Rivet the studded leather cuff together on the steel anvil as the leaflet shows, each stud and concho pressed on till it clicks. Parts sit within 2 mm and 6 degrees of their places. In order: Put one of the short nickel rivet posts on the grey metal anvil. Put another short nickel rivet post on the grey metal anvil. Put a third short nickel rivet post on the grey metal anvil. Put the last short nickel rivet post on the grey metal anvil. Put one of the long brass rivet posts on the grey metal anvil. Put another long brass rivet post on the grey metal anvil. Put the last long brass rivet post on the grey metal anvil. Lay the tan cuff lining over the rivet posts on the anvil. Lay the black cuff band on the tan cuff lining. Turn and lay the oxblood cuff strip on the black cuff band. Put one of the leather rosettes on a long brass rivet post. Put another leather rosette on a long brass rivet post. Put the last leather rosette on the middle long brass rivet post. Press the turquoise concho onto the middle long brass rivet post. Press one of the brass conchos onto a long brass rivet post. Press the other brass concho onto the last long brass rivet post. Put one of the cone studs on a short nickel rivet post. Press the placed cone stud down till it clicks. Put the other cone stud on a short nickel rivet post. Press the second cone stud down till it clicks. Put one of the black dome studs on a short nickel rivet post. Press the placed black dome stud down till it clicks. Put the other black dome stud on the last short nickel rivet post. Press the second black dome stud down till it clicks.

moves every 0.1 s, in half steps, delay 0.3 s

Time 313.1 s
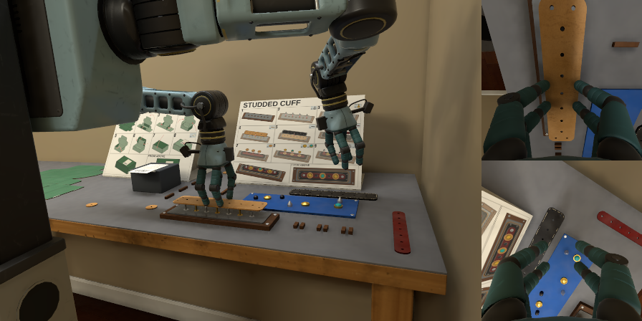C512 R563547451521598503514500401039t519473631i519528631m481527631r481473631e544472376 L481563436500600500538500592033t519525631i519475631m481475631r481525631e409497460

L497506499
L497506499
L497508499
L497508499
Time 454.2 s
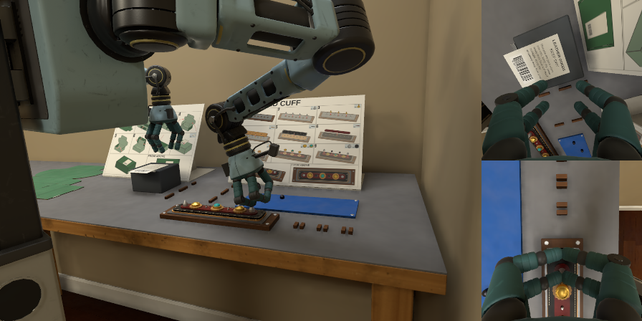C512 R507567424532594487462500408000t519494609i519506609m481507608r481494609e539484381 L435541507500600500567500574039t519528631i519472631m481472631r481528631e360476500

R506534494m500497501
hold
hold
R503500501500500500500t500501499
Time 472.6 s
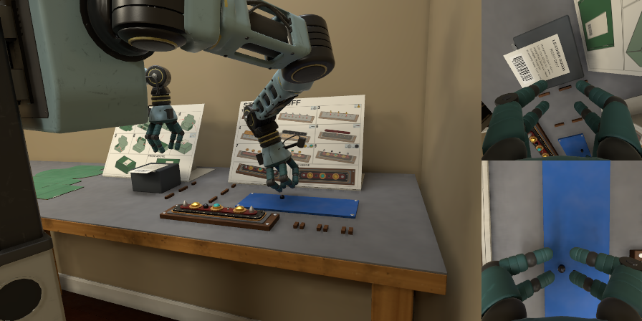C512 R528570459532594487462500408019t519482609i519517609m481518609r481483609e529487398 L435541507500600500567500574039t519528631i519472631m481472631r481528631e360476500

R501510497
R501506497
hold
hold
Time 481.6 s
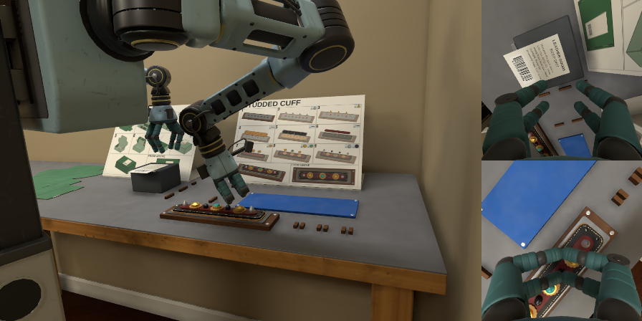C512 R494566434533594510530500405000t519495609i519506609m481506609r481494609e534482392 L435541507500600500567500574039t519528631i519472631m481472631r481528631e360476500

R503524498
R506530499m500498499r500501499
R506532499m500498500r500501500
R505534497t500501499i500498498
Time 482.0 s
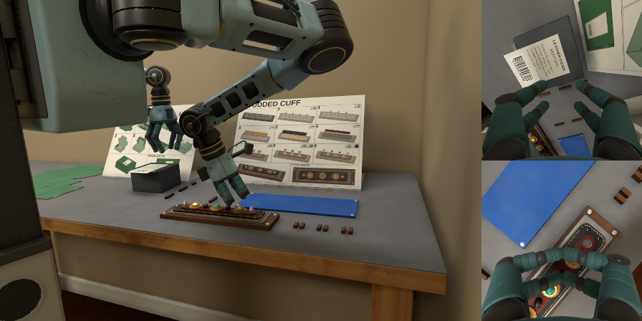C512 R494568434532594511531500405000t519494609i519507609m481507607r481494607e534482392 L435541507500600500567500574039t519528631i519472631m481472631r481528631e360476500

R505532497m500498503r500501503
hold
R502500499500500500500m500498505
Rt500499500i500500499m500499506r500500506
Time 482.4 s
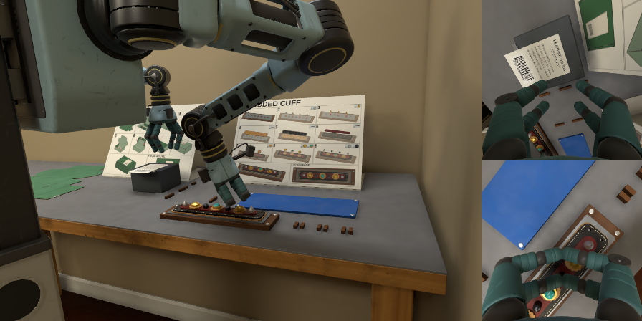C512 R494569434531595511531501405000t519494609i519507609m481507603r481494603e534483391 L435541507500600500567500574039t519528631i519472631m481472631r481528631e360476500

Rt500497500i500502500m500501506r500498506
Rt500496500i500503500m500503504r500497504
Rm500503504r500496504
R502504499t500499500m500503504r500496504
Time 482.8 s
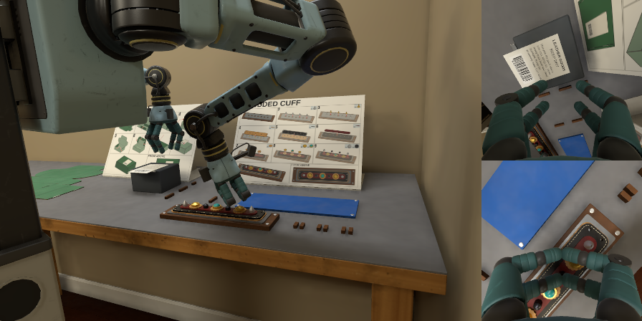C512 R494568434529595510531501405000t519492609i519508609m481507606r481494606e535483390 L435541507500600500567500574039t519528631i519472631m481472631r481528631e360476500

R502502499m500503505r500496504
R502500499t500501500i500499500m500503506r500499502
R501498497m500503507 L501500497
R501498497m500503507r500501499
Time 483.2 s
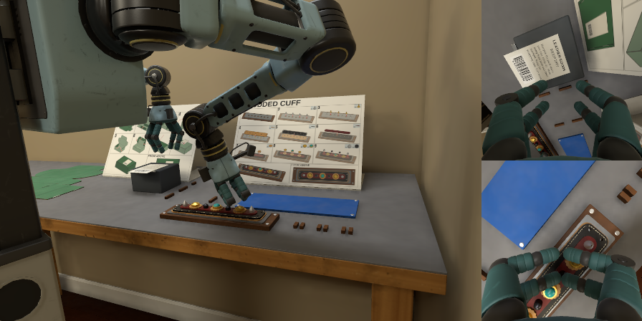C512 R494568434530595510531501405003t519490609i519510609m481507605r481490609e535483391 L435541507500600500567500574039t519528631i519472631m481472631r481528631e360476500

R502496496t500501500i500499500r500502499
Rm500503506
R502498496
R501500497m500504504
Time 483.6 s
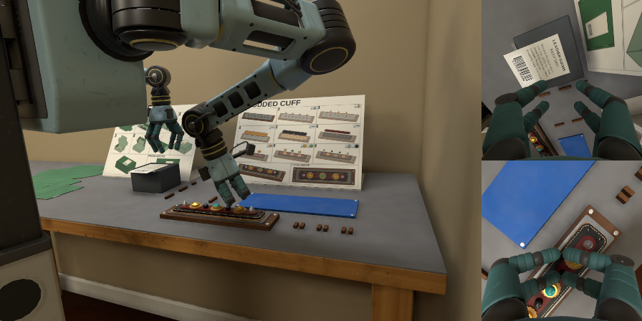C512 R494567434530595510531501405001t519491609i519509609m481507609r481491609e535482391 L435541507500600500567500574039t519528631i519472631m481472631r481528631e360476500

hold
hold
Rm500504503
hold
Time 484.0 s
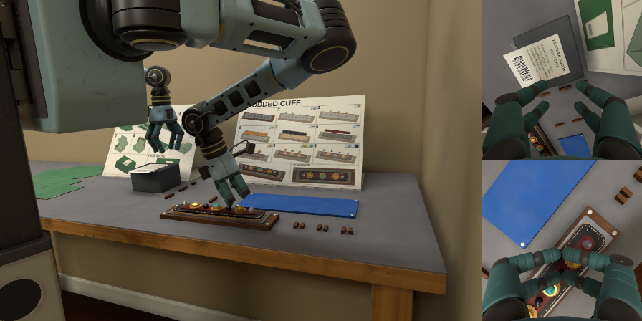C512 R494567434530595510531501405000t519492609i519508609m481507610r481492609e535482390 L435541507500600500567500574039t519528631i519472631m481472631r481528631e360476500

Rt500494500i500506500m500511502r500494500
R501496497501500497500t500483501i500517501m500525501r500483501
R500486496501500494500t500482503i500519503m500521501r500481503
R500468496i500514503m500511500
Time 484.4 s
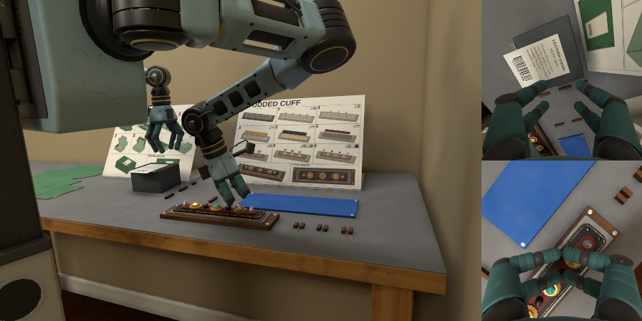C512 R494567434531595510531501405003t519490609i519509609m481511612r481491609e535482390 L435541507500600500567500574039t519528631i519472631m481472631r481528631e360476500

R500458496i500507502m500502500
R502450499499502498500
R507446500500504500500r500499500
R526434508500510500500
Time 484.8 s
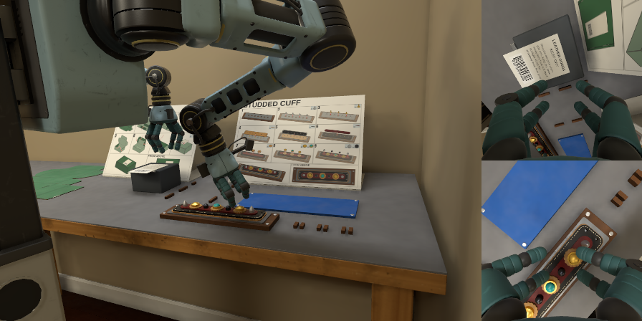C512 R494562434533594511531500405038t519473612i519527612m481528613r481473612e535480391 L435541507500600500567500574039t519528631i519472631m481472631r481528631e360476500

R548426517499518503500
R573434528499528506500
R592452535500534507500
R606474538500538507500
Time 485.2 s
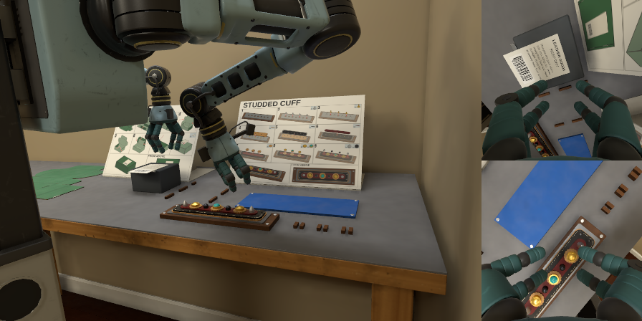C512 R497553435533594509526500403039t519472612i519528612m481528613r481472612e537475388 L435541507500600500567500574039t519528631i519472631m481472631r481528631e360476500

R610488541500540507500e508492479
R601496539500538507500
R588498533501534506500
R567500525502526503500
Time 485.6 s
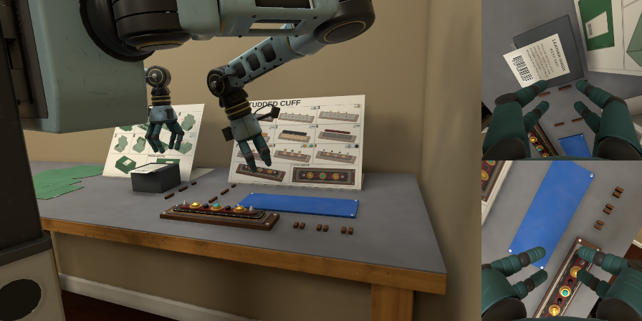C512 R513547442530595502506500400039t519472612i519528612m481528613r481472612e540472381 L435541507500600500567500574039t519528631i519472631m481472631r481528631e360476500

R546500514501518502500
R525500506
hold
hold
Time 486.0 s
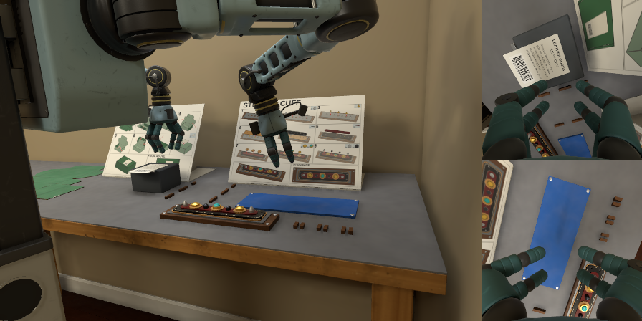C512 R526547447526596497489500401039t519472612i519528612m481528613r481472612e540472380 L435541507500600500567500574039t519528631i519472631m481472631r481528631e360476500

hold
hold
hold
hold
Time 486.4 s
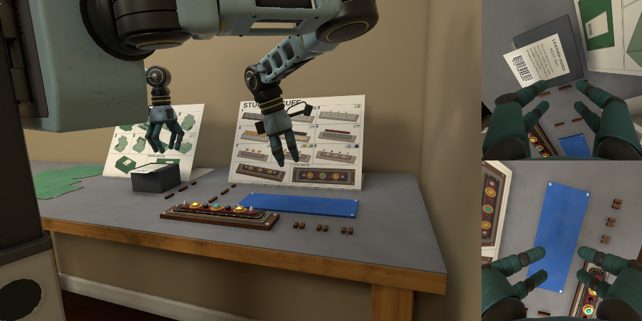C512 R527547447526596497487500401039t519472612i519528612m481528613r481472612e540472380 L435541507500600500567500574039t519528631i519472631m481472631r481528631e360476500

hold
hold
hold
hold
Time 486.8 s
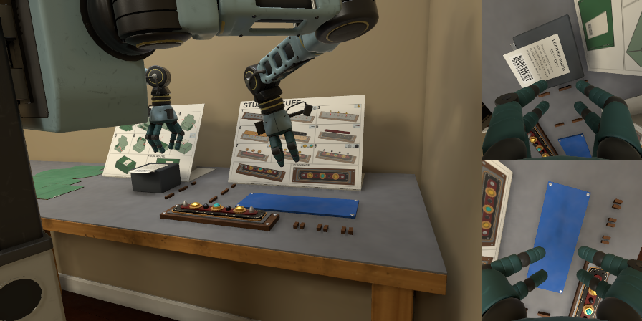C512 R527547447526596497487500401039t519472612i519528612m481528613r481472612e540472380 L435541507500600500567500574039t519528631i519472631m481472631r481528631e360476500

hold
hold
hold
hold
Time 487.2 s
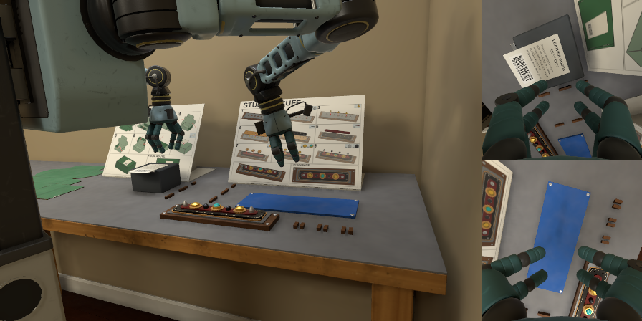C512 R527547447526596497487500401039t519472612i519528612m481528613r481472612e540472380 L435541507500600500567500574039t519528631i519472631m481472631r481528631e360476500

done
